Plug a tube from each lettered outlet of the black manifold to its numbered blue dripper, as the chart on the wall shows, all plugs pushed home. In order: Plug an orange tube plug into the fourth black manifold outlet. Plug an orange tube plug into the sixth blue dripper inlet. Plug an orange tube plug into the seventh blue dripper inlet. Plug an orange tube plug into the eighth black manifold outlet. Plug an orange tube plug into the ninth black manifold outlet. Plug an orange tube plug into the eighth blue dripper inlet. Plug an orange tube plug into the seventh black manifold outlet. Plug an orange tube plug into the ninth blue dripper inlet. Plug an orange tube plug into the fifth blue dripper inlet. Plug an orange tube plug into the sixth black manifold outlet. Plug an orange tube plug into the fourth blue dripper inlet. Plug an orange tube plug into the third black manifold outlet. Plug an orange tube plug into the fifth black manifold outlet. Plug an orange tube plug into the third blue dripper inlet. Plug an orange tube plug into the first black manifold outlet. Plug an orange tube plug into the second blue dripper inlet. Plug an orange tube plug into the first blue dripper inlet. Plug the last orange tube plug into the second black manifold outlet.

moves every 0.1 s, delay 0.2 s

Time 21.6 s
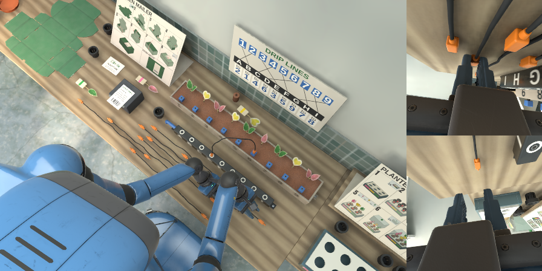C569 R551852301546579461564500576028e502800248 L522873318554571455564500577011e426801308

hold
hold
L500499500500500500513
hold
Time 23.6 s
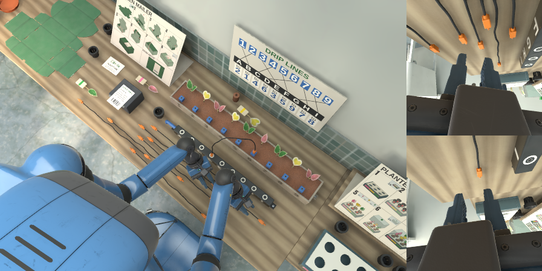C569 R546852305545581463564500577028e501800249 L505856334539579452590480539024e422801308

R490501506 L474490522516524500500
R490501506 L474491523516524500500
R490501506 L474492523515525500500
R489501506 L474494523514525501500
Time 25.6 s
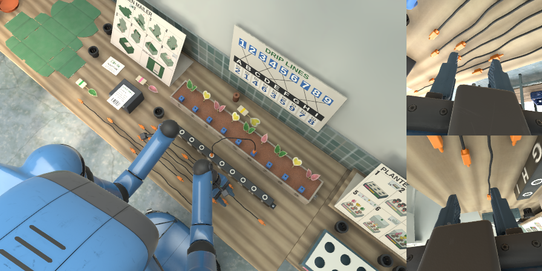C569 R525859317546581463564499577046e498798259 L448855382468594514492512401046e420801309

R496508502 L484514513501524514500
R496508501 L486514511500524513500
R497508501500500500500 L488513510500522512500
R499506500 L491510507501516509500
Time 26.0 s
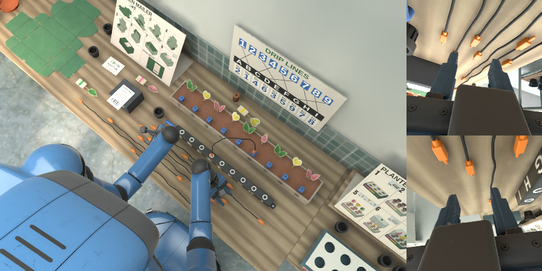C569 R523863317546581462564500577046e497797262 L441861388457585529454507411046e419801308

R499503500 L494506504501510505500
R500501500500500499500 L498503502500505503500
R500500501 L499501500500502501500
hold
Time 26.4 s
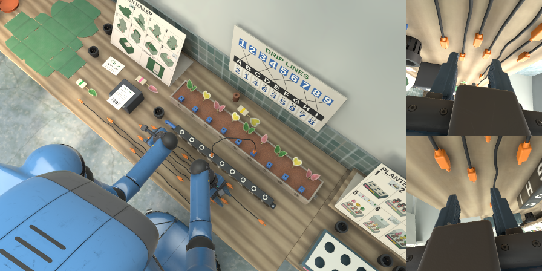C569 R523865318546580462564500577046e497796263 L437865391454580539436500423046e417802305

L500499500
R500500499
hold
hold
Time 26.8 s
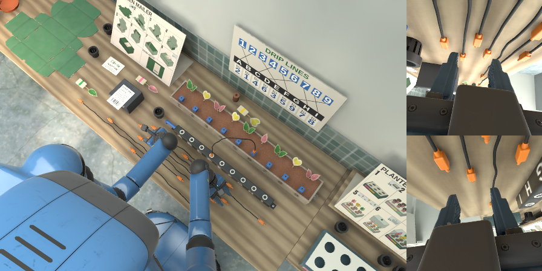C569 R523865318546580462564499577046e497796263 L437865391454580539435500424046e417802305

hold
R500500499
hold
hold
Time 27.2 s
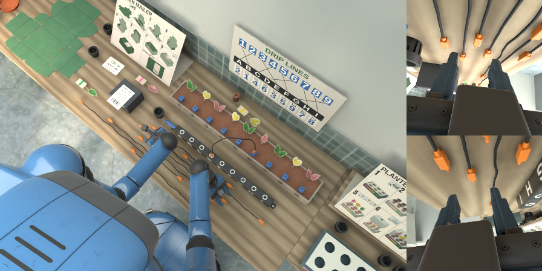C569 R523865318546580462564500577046e497796263 L437865391454580539435500424046e417802305

hold
R500507501497501498472 L499507500503500503472
R500514502494502495500 L499515500505500506500
R500517502494502493500 L499518500506500507500
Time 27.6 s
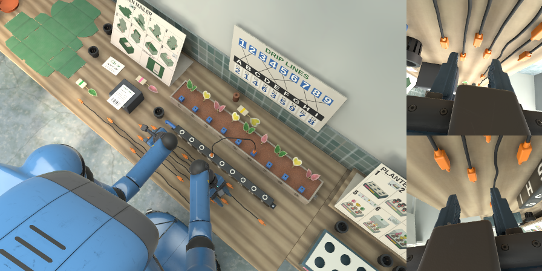C569 R523867317547579460564500577046e497796265 L437866391453578540435500424046e418802305

R500516501495501493500 L500516500505500506500
R500509500497501496500 L500509499503500504500
L499502499
L498499497
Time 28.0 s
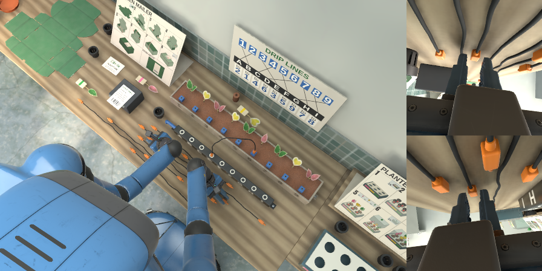C569 R523873318553571453566500575018e495791275 L437873391446571545435500424018e420801307

L497499496
L498500497
R500501500 L498501498
R500502501 L499503499
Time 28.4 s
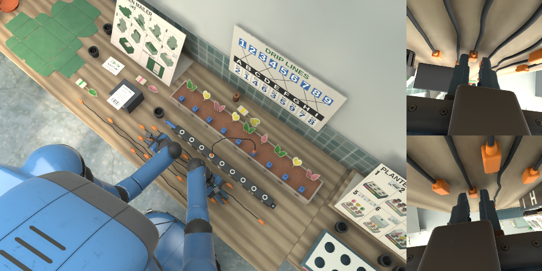C569 R523873318553571453566500575018e495790277 L436873389446571546435500424018e419801307

R500503501 L500503500
R500502500 L500502500
hold
R500500500
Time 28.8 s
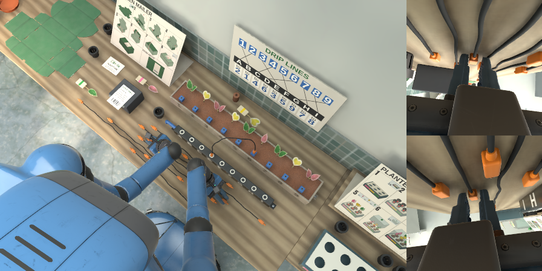C569 R523874318553571453566500575018e495789278 L436874389446571546435500424018e419801307

R500500500500500500482 L500501500500500499482
hold
hold
hold
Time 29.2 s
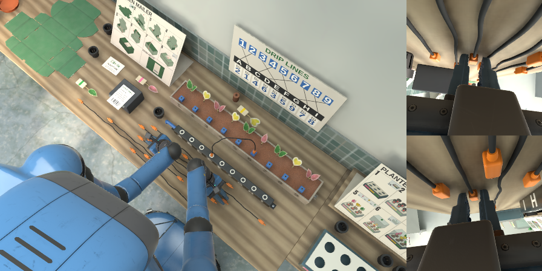C569 R523874318553571453566500575018e495789278 L436874389446571546435500424018e419801307

hold
L500501500500500500500
hold
hold
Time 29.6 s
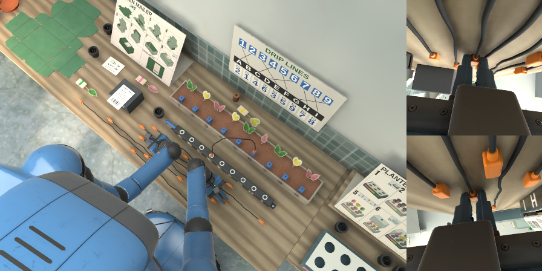C569 R523874318553571453566500575011e495789278 L436874389446571546435500424011e419801307

hold
hold
R500500501
hold
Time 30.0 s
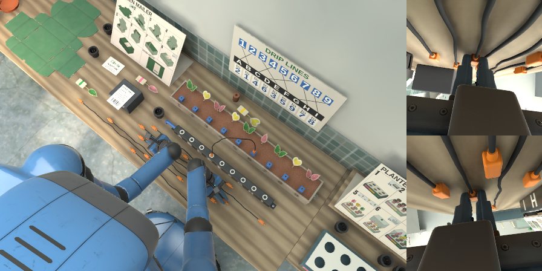C569 R523874318553571453566500575011e495789278 L436874389446571546435500424011e419801307

hold
hold
R501495501 L501496499
R503488501 L501489497501499498500
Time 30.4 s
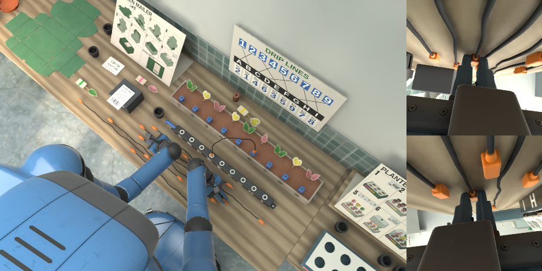C569 R523874318553571453566500575011e495789278 L436874389446571546435500424011e419801307

R510476501503501499500 L502476492503498496500
R517466501506502499500 L504465485504496493500
R526458503510504500500 L508457478503494488500
R533453505514506502500 L512452473502493483500
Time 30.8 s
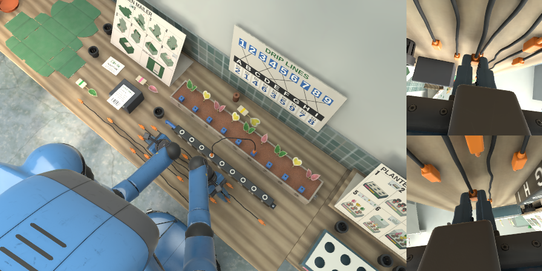C569 R526867319552572455567497574011e496792273 L437867387448572546437505422011e416802303

R536453508518508506500 L517453471500492479500
R537457511520510510500 L520457471497492477500
R536463512521511512500 L524464473494493475500
R535469513521511513500 L529470474493493474500
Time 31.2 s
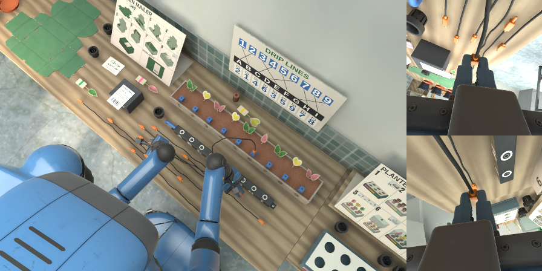C569 R542845322540587472576485563011e503797261 L444844373468585542452524416011e406801293

R532475514522511514500 L533476475492493474500
R529479516522511514500 L536480476491493474500
R527483517522511514500 L541485475491493474500
R526486517522511514500 L547490475491493474500
